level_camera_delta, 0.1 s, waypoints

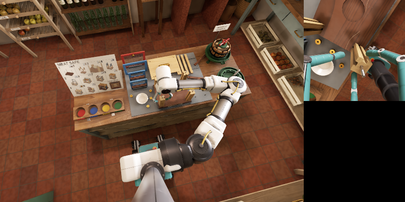R 60 915 375, 1 100 -4, 23 -4 -97, 58, tips 0 -32 198, 33 18 199, -31 17 199. Base. Camera 1072, 0 93 36, 100 0 0

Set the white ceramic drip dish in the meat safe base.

R472433508501508499532t500480501i514509501m485509501 B500501500
